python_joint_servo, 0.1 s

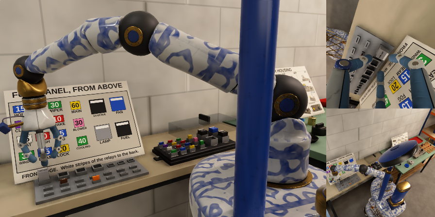R joints -67 57 -12 54 10 71 45, 358 538 87, 0 -1 -100, 98 19 0, 43, tips 0 -29 147, 26 14 147, -26 15 147. Torso joints 524. Base. Camera -384 394 376, 94 -27 -22, -29 -96 -3
arm.servo_j([-1.162, 1.002, -0.211, 0.935, 0.177, 1.231, 0.791])
arm.gripper.move(0.043)
arm.move_thumb(0.000, -0.029, 0.147)
arm.move_index(0.026, 0.014, 0.147)
arm.move_middle(-0.026, 0.015, 0.147)
torso.move(0.524)
base.move(0.000, 0.000, 0.000)

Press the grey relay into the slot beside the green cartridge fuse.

arm.servo_j([-1.163, 1.034, -0.207, 0.911, 0.180, 1.214, 0.796])
arm.gripper.move(0.042)
arm.move_thumb(0.000, -0.029, 0.146)
arm.move_middle(-0.025, 0.014, 0.147)
